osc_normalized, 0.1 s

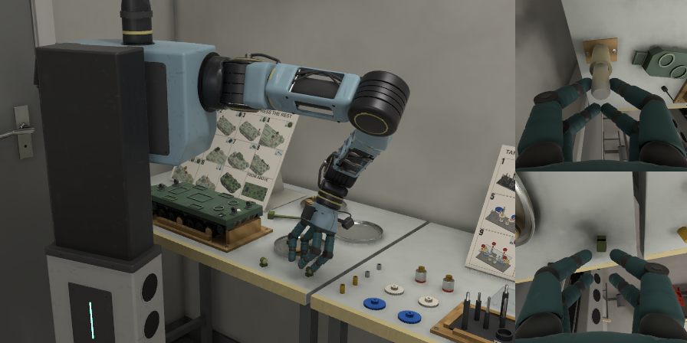R 165 -332 820, -36 26 -90, -58 -81 0, 21, tips 18 -19 131, 19 19 131, -19 19 131, -19 -18 131. L 531 364 897, -22 9 -97, -39 -92 0, 17, tips 19 16 130, 19 -17 131, -19 -8 128, -19 8 128. Base. Camera -1081 -774 1449, 87 39 -30, 41 -91 0

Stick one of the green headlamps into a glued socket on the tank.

[-0.002, -0.003, -0.003, -0.002, 0.010, -0.010, 0.60, 0.000, 0.000, 0.000, 0.000, 0.000, 0.000, 0.000, 0.000, 0.000, 0.000, 0.000, 0.000, 0.000, 0.000, 0.000, 0.000, 0.000, 0.000, 0.95, 0.000, 0.000, 0.000, 0.000, 0.000, 0.000, 0.000, 0.000, 0.000, 0.000, 0.000, 0.000, 0.000, 0.000, 0.000]
